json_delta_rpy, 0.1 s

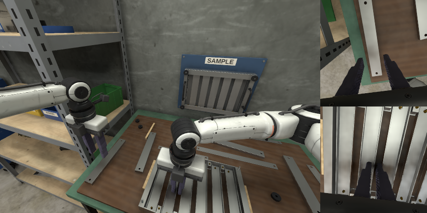R 364 -145 30, 0 0 -100, -56 -83 0, 11. L 541 113 102, 0 0 -100, -58 -82 0, 46. Base. Camera 156 -25 506, 82 -24 -52, -28 -96 0

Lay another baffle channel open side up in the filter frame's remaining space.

{"right": {"grip": 0.10}, "left": {"position": {"x": 1.5, "y": -1.1, "z": -14.9}}}
